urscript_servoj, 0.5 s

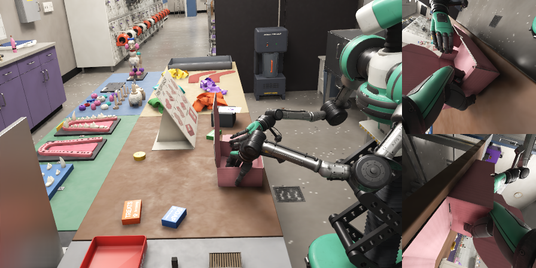R joints 14 24 -20 107 44 -35 -93, 578 -106 851, 90 -4 -43, 6 100 2, 0, tips 15 42 125, 21 54 126, 4 54 125, -13 52 121, -27 51 110. L joints 46 26 -33 81 67 -73 -78, 584 108 825, 37 0 -93, 8 100 3, 22, tips 16 -30 123, 21 -68 125, 4 -66 125, -13 -63 121, -27 -65 110. Torso joints 243. Base. Camera 663 1177 1476, 4 -92 -40, -100 -1 -5
servoj([0.2379, 0.4169, -0.3480, 1.8710, 0.7721, -0.6080, -1.6158]) # right
rq_move(255) # right
set_thumb([0.015, 0.042, 0.125]) # right
set_index([0.021, 0.054, 0.126]) # right
set_middle([0.004, 0.054, 0.125]) # right
set_ring([-0.013, 0.052, 0.121]) # right
set_little([-0.027, 0.051, 0.110]) # right
servoj([0.7983, 0.4513, -0.5809, 1.4166, 1.1709, -1.2674, -1.3564]) # left
rq_move(196) # left
set_thumb([0.016, -0.030, 0.123]) # left
set_index([0.021, -0.068, 0.125]) # left
set_middle([0.004, -0.066, 0.125]) # left
set_ring([-0.013, -0.063, 0.121]) # left
set_little([-0.027, -0.065, 0.110]) # left
set_torso([0.243])
set_base([0.000, 0.000, 0.0000])

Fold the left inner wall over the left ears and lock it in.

servoj([0.2463, 0.4208, -0.3542, 1.8478, 0.7914, -0.6001, -1.6244]) # right
set_thumb([0.018, 0.064, 0.115]) # right
set_index([0.020, 0.043, 0.120]) # right
set_middle([0.004, 0.048, 0.122]) # right
set_ring([-0.012, 0.048, 0.120]) # right
servoj([0.7986, 0.4495, -0.5819, 1.4153, 1.1706, -1.2672, -1.3557]) # left
rq_move(202) # left
set_thumb([0.015, -0.030, 0.124]) # left
set_index([0.021, -0.067, 0.125]) # left
set_middle([0.004, -0.065, 0.125]) # left
set_ring([-0.013, -0.061, 0.121]) # left
set_little([-0.027, -0.063, 0.110]) # left
set_base([0.000, 0.000, -0.0004])
